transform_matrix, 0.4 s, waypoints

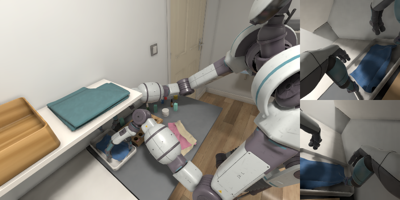R 863 62 110, 23 24 -94, 65 69 34, 54, tips 21 21 153, 30 95 154, 6 95 155. L 717 183 76, 14 13 -98, -71 -68 -19, 99, tips 22 1 154, 29 -117 155, 6 -119 154. Base. Camera 358 603 755, 27 -78 -57, -96 -27 -9
right matrix: -0.728 0.646 0.232 0.863 0.686 0.686 0.243 0.062 -0.002 0.336 -0.942 0.110; gripper: 0.054; thumb: 0.021 0.021 0.153; index: 0.030 0.095 0.154; middle: 0.006 0.095 0.155
left matrix: 0.687 -0.713 0.139 0.717 -0.727 -0.675 0.127 0.183 0.003 -0.188 -0.982 0.076; gripper: 0.099; thumb: 0.022 0.001 0.154; index: 0.029 -0.117 0.155; middle: 0.006 -0.119 0.154
base: 0.000 0.000 0.000

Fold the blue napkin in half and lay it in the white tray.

right matrix: -0.728 0.646 0.232 0.862 0.686 0.686 0.243 0.062 -0.002 0.336 -0.942 0.110; thumb: 0.021 0.020 0.153; middle: 0.006 0.095 0.154
left matrix: 0.725 -0.680 0.107 0.722 -0.689 -0.717 0.106 0.186 0.005 -0.151 -0.989 0.075; gripper: 0.086; thumb: 0.022 -0.005 0.154; index: 0.029 -0.110 0.155; middle: 0.006 -0.109 0.154
